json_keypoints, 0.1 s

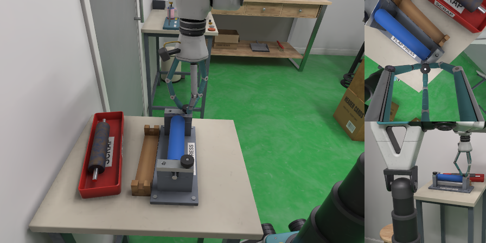R 464 -236 111, 0 0 -100, 4 -100 0, 22, tips 0 -18 199, 16 8 199, -14 9 199. Camera 569 295 468, -14 -79 -60, -99 14 3
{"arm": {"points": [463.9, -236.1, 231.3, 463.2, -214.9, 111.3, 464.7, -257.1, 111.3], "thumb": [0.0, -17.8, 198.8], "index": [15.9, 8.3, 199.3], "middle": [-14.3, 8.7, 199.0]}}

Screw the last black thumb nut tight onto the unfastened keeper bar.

{"arm": {"points": [464.3, -236.7, 231.1, 467.0, -214.0, 111.1, 461.4, -259.1, 111.0], "thumb": [0.0, 10.7, 188.2], "index": [-22.6, -11.6, 179.7], "middle": [20.7, -11.8, 181.5]}}
